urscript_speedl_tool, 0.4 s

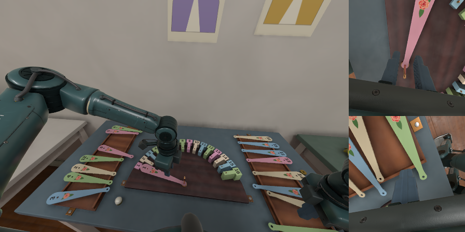R 383 431 123, 1 100 0, -36 0 -93, 0. L -21 429 261, 0 100 1, 34 -1 94, 25. Base. Camera 534, 0 56 83, 100 0 0

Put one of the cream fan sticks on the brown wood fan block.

speedl(in_tool([0.000, 0.000, 0.000, 0.00, 0.00, 0.00]), a=5) # right
rq_move(255) # right
speedl(in_tool([0.215, -0.047, -0.005, 0.00, 0.00, -0.15]), a=5) # left
rq_move(198) # left
set_base([0.000, 0.000, 0.000])
